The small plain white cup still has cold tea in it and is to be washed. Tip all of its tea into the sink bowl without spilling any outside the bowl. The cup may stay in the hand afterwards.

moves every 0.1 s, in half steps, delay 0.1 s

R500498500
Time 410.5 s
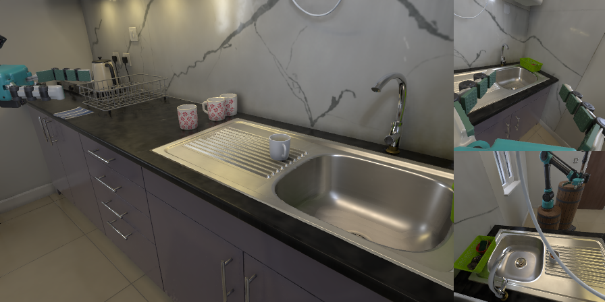C524 R429527392600507503503506400116

R504500502502500502500
R512502507502498506500
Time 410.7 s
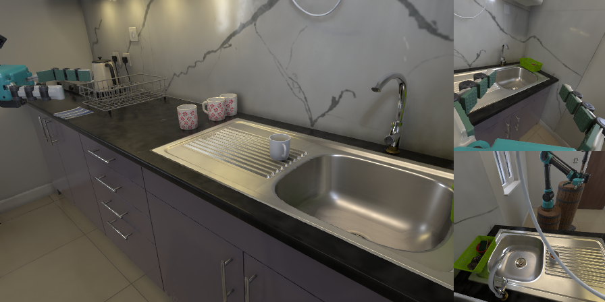C524 R429527392600507503503506400116

R529504516505498512500
R548508525509498519500
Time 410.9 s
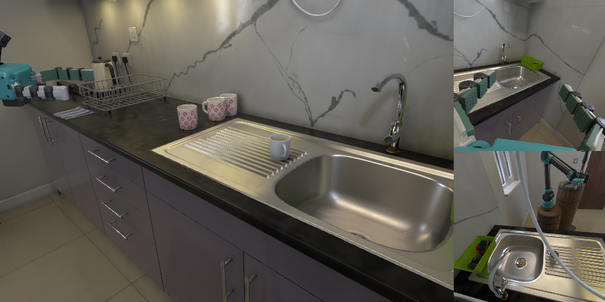C524 R432527394599510504503507400116

R562512532514498525500
R569514538518500529500
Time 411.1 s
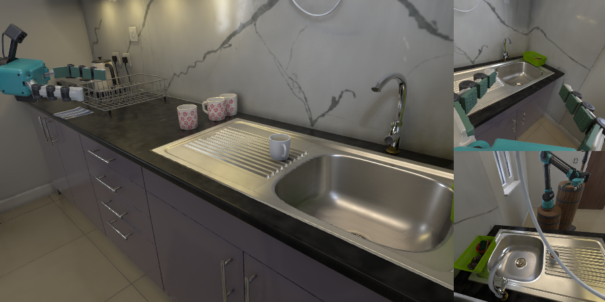C524 R438528397598518505502511401116

R569514540520504529500
R567514538522508529500
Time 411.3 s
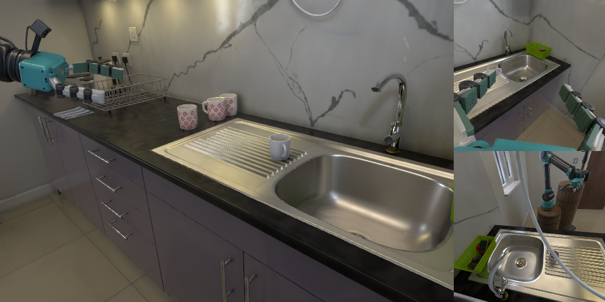C524 R446530401596529505500518402116

R564514536524510527500
R562514534524512525500
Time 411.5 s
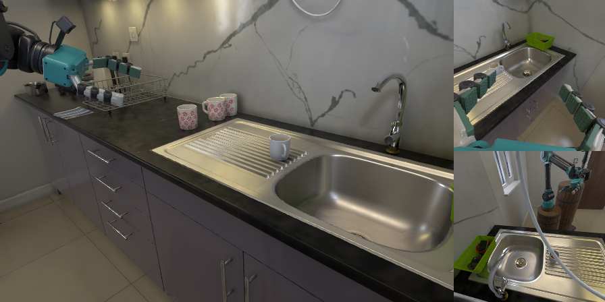C524 R453532406592539504493526404116

R560514534524512525500
R560514534524514525500
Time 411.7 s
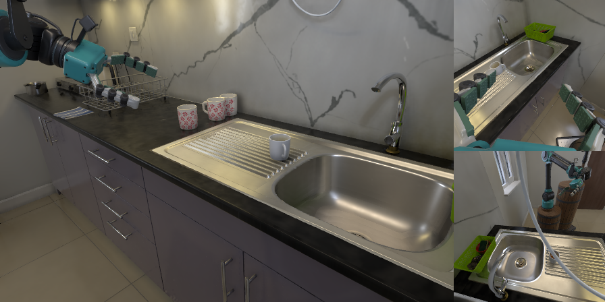C524 R460534410588547503485533407116

R558514532523516523500
R556514533523516521500
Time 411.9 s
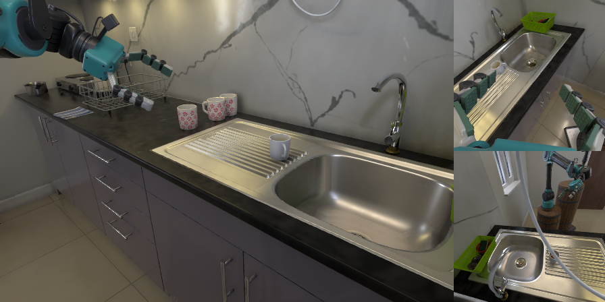C524 R467536414583555502476539411116

R556514533525516520500
R556514533525518520500
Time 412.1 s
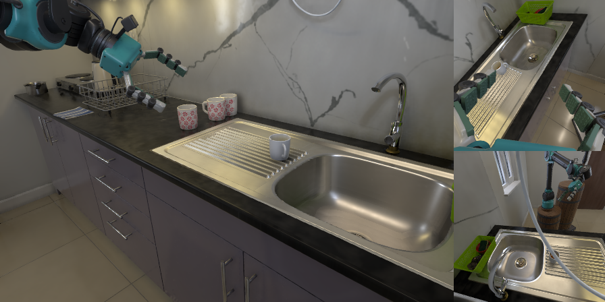C524 R473538418579561502467544417116

R554514531523518521500
R554514531523520519500
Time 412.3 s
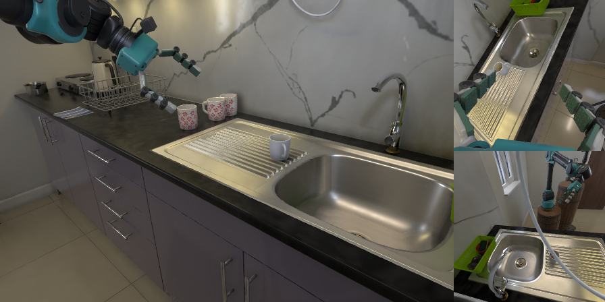C524 R479540421574568502458549424116

R552514531523520519500
R552516533523520519500
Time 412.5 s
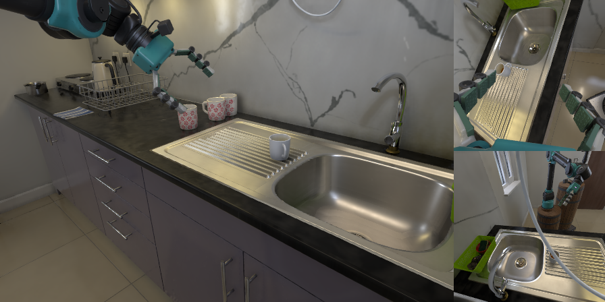C524 R485542425568573503448551432116

R552516531523520519500
R552516531523520517500
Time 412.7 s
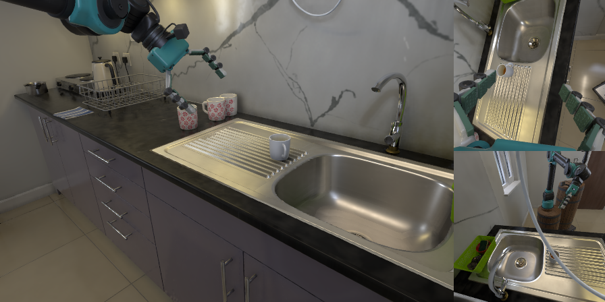C524 R491544429563578504439552441116

R552516529523522517500
R552518531521522519500
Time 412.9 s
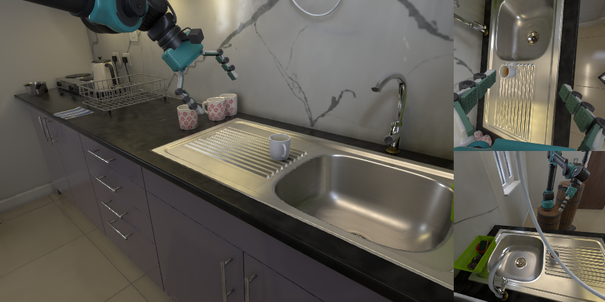C524 R497546433558581505431553451116

R550520531521522519500
R550520531523522517500
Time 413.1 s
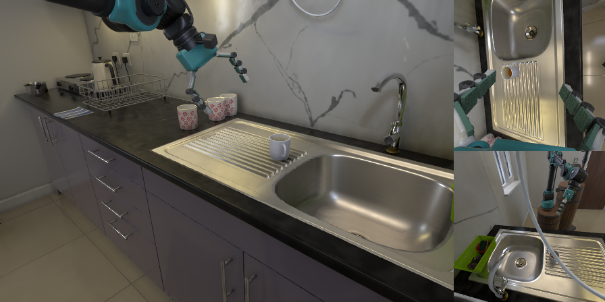C524 R503548437552585507423550462116

R550520531523522517500
R550522533521522519500
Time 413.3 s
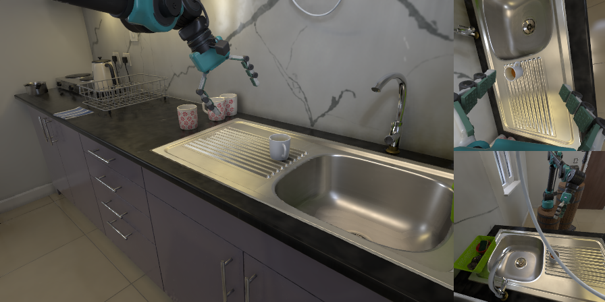C524 R509551440547588510416548473116

R550524533521522519500
R548524531521522519500
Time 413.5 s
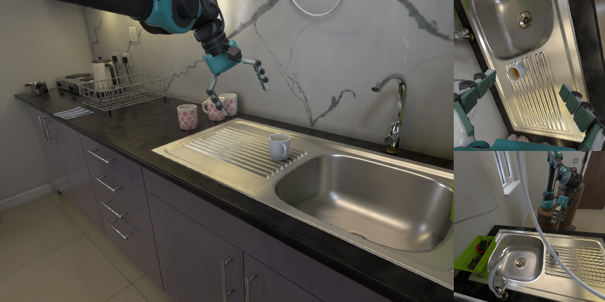C524 R514554445541590513411543484116

R546526531519522519500
R546530533519522519500
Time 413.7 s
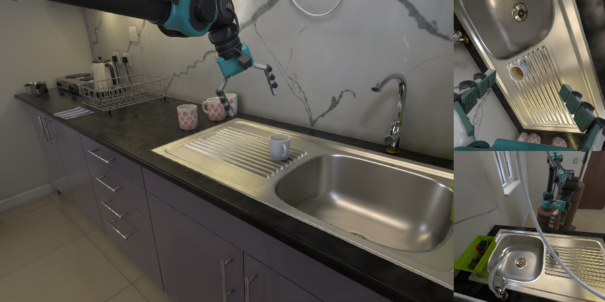C524 R520557448535592517407536495116

R544532533521522519500
R544534531521522521500
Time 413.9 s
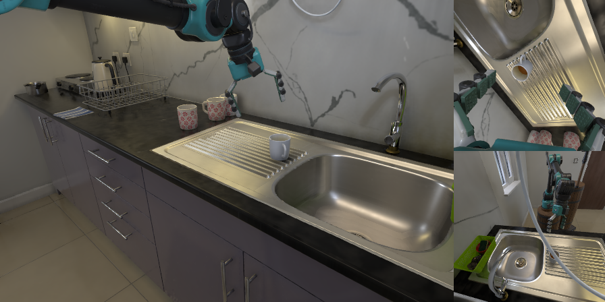C524 R525561453530593521405529506116

R540540532519522521500
R536544534519520521500
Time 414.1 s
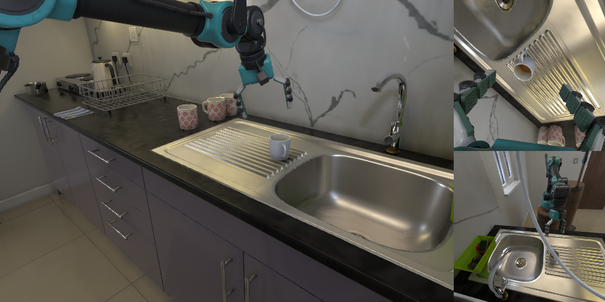C524 R530566456524594525403520516116

R528542530519518519500
R519540523515516517500
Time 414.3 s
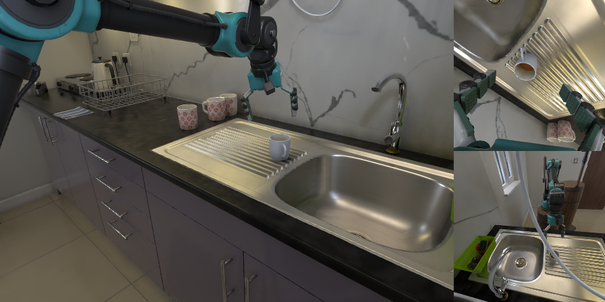C524 R534571460518594530404511525116

R509530515511512511500
R504518508508506507500
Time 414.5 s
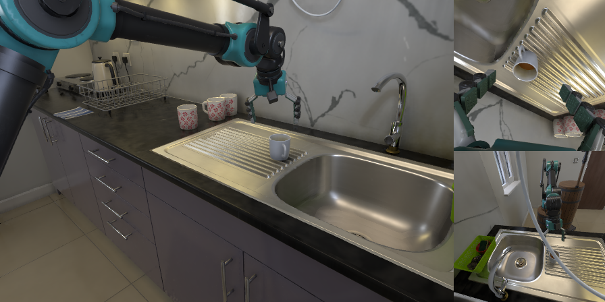C524 R536576463514593534405503531116

R500508502504502504500
hold
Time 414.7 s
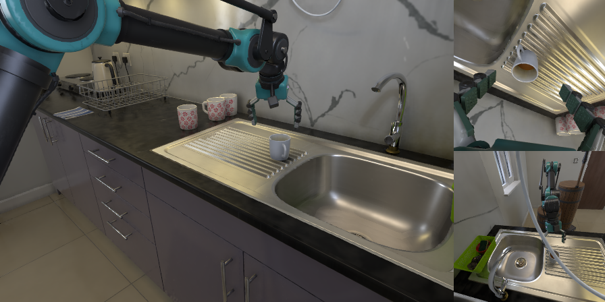C524 R536578464513592536406500533116

R498496500500500500500
hold
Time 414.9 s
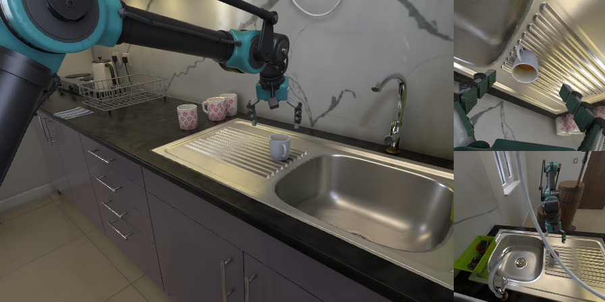C524 R536578464513592536406500533116

R498496498
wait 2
R496492496
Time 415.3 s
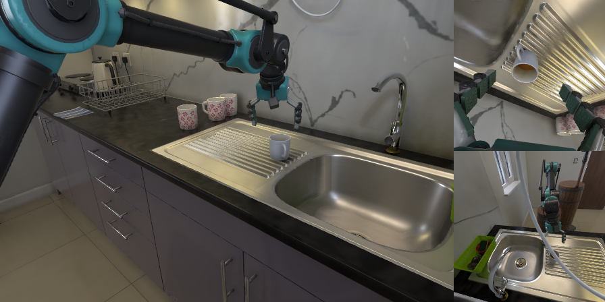C524 R536578464513592536406500533116

hold
hold
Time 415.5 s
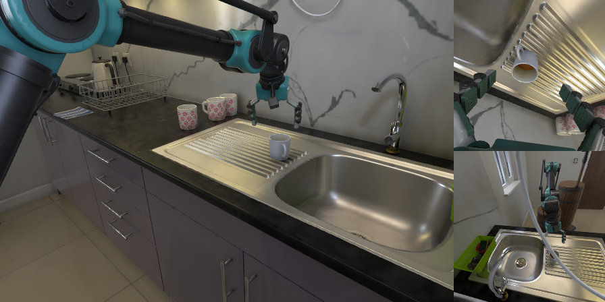C524 R536578464513592536406500533116

hold
R504506500
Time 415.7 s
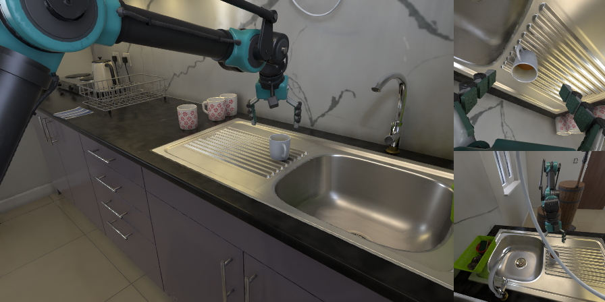C524 R536577464513592536406500533116

R510518503
R513536511
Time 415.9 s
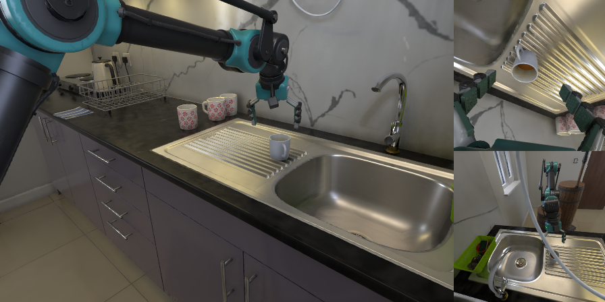C524 R536578464513592536406500533116

R513550517
R513558521
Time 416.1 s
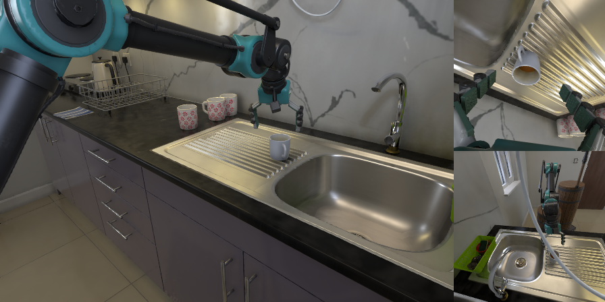C524 R538582465513592536406500533116

R511556521
R507552520
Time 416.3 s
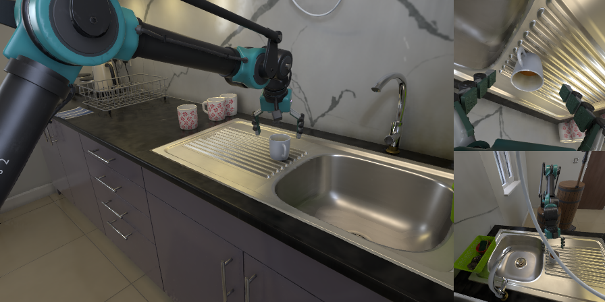C524 R540589468513592536406500533116

R505544516
R503530510
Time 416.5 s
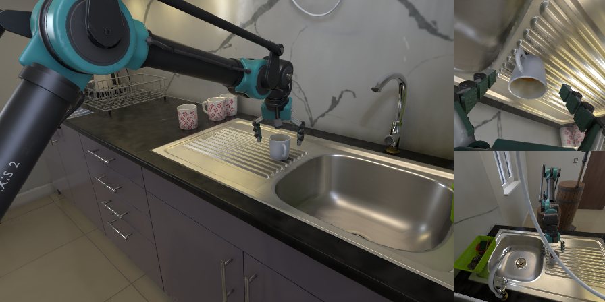C524 R541596470513592536406500533116

R502514506
R500504502
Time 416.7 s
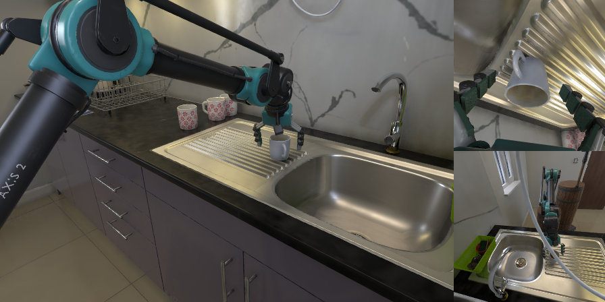C524 R541600472513592536406500533116

hold
hold
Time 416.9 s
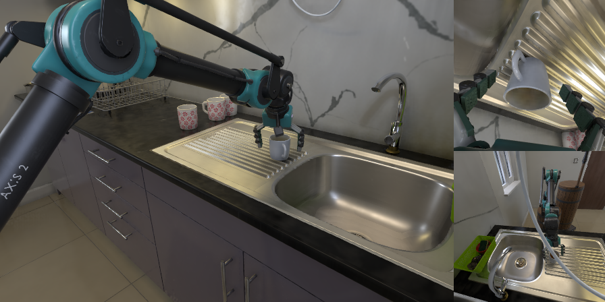C524 R541601472513592536406500533116

hold
R500496498502500500460
R498496498502500500460
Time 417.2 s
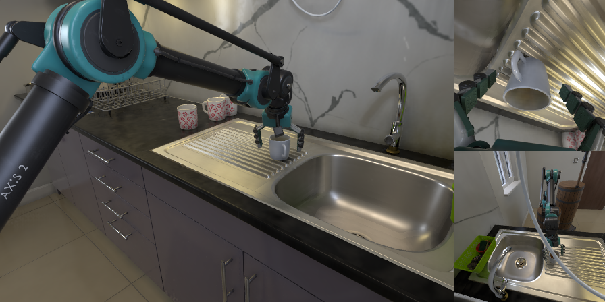C524 R541601472513592536406500533116

R498496498500500500460
hold
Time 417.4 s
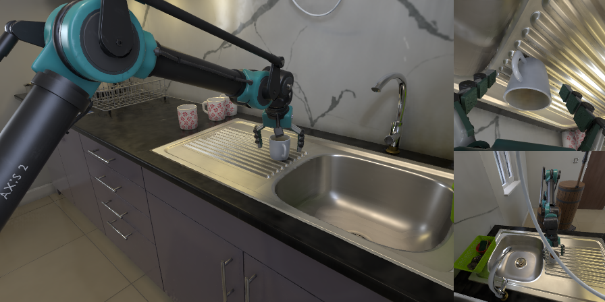C524 R541601472512592537406500533116

hold
R498496498500500500460
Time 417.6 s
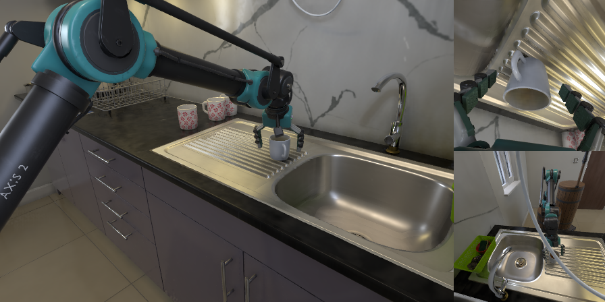C524 R541601472512592536406500533112

R498496498500500500460
R500496498500500500460
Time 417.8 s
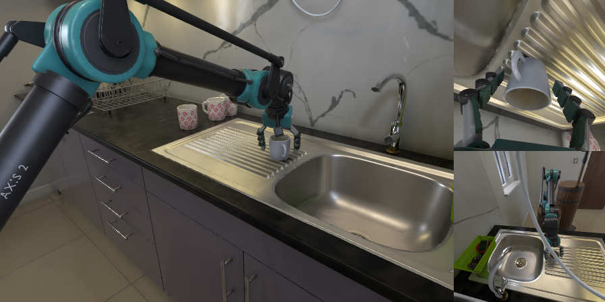C524 R541601472512592536406500533087

R500496498500500500460
R498496498500500500460
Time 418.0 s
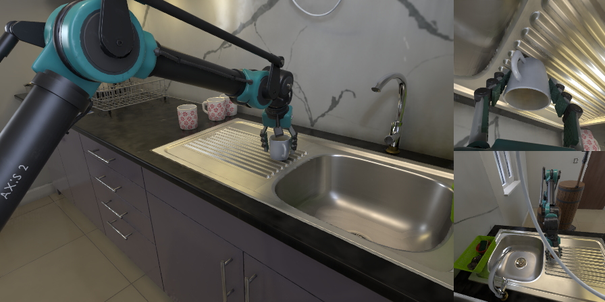C524 R541601472512592536406500533070

R498496498500500500490
R498496498500500500490
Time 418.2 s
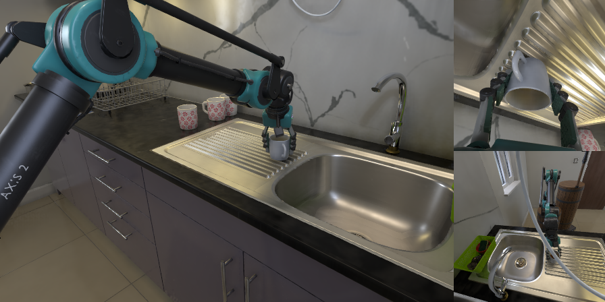C524 R541601472512592536406500533065

R498496498500500500490
hold
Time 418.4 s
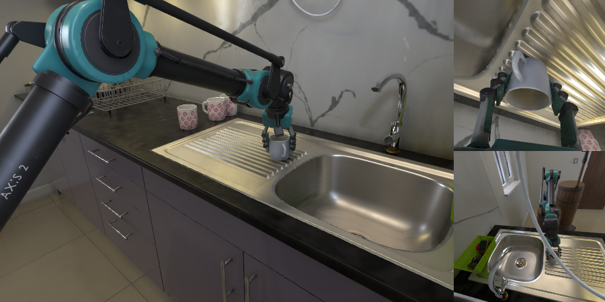C524 R541601472512592536406500533065

hold
hold
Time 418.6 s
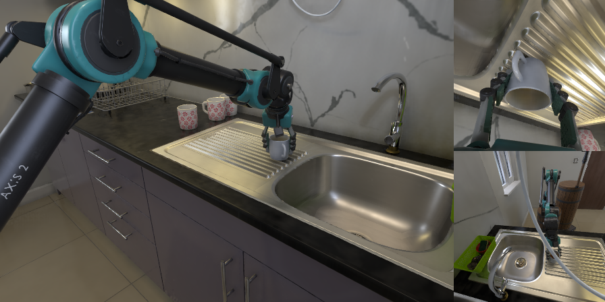C524 R541601472512592536406500533065

hold
R498486498
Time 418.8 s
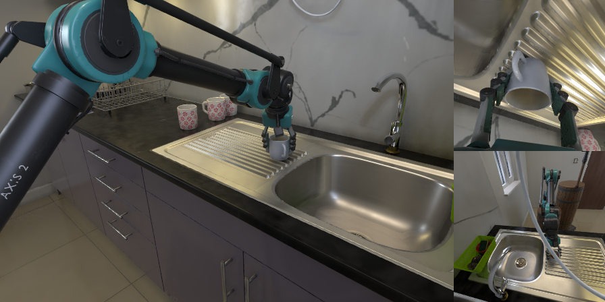C524 R541601472512592536406500533065

R500474496
R507460484500502498500
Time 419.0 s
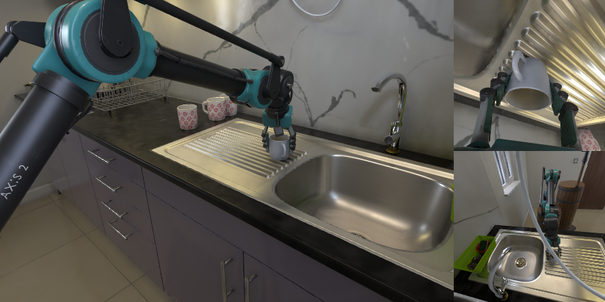C524 R541600472512592536406500533065

R516450467502504498500
R529454446502504500500
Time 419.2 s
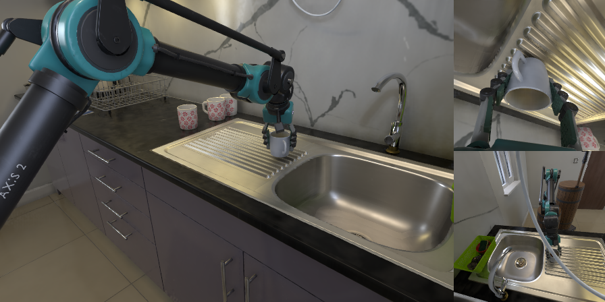C524 R542596471513593536406500533065

R542466427500506500500
R549480417500506500500
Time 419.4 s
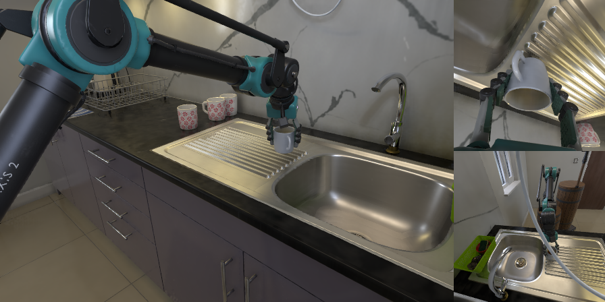C524 R545592465513592536406500535065

R549488413500506500500
R547494413500506500500
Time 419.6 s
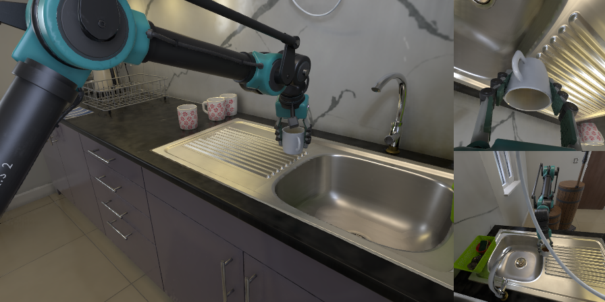C524 R551590457514592536407500537065

R547498413500506500500
R549500413500506500500
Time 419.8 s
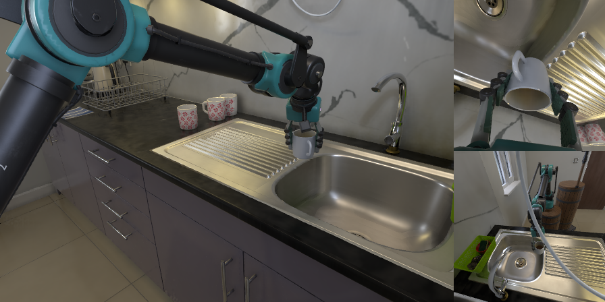C524 R557589447515592536408500539065

R549500413498506500500
R547500415498506498500
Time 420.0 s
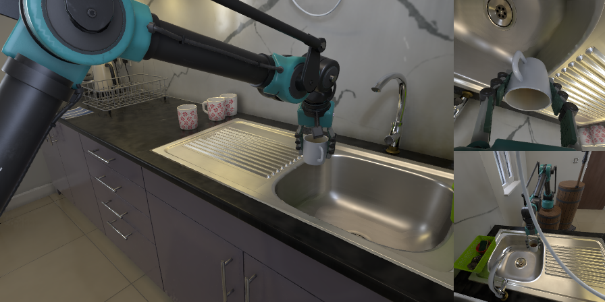C524 R563590438515592536409499541065

R547502415500506498500
R547502415500506500500
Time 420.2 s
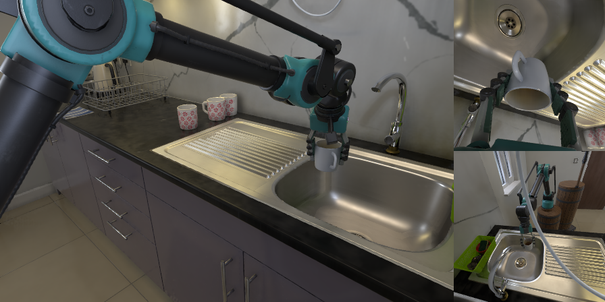C524 R568590428516592535410500543065

R545502419500506500500
R538500431
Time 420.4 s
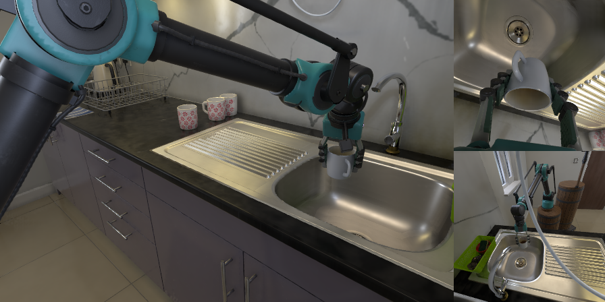C524 R574591419517592535411499545065

R529500444498504500500
R520498461
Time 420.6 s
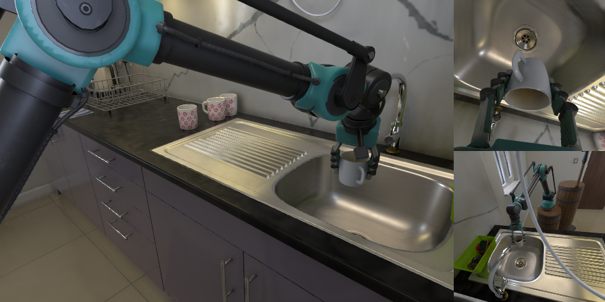C524 R579592411518592535411499546065

R511498477
R503496490
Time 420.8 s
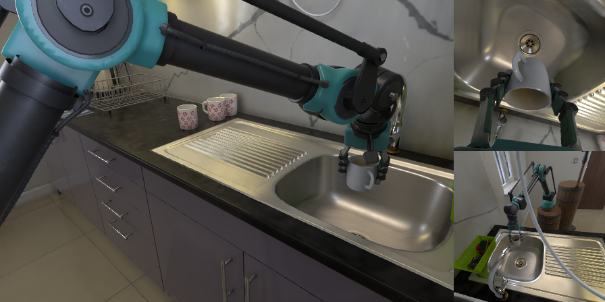C524 R581592407518592534412499548065

hold
hold
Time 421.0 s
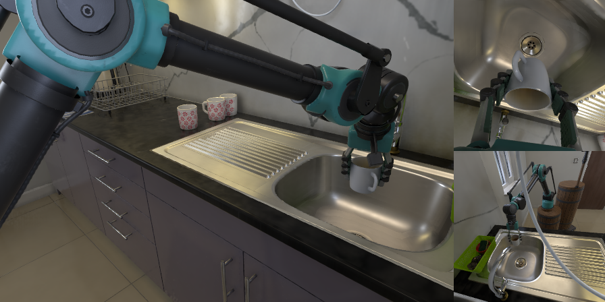C524 R582592406518592534412500548065

hold
R498496498
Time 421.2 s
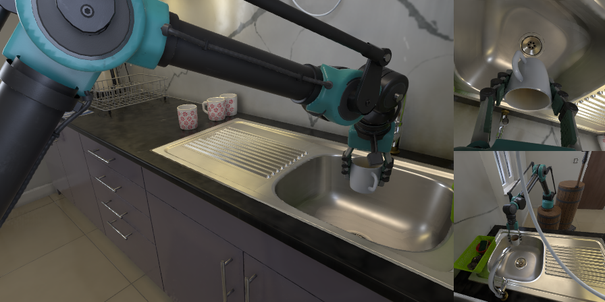C524 R582592406518592534412500548065

hold
R500494496494498500500
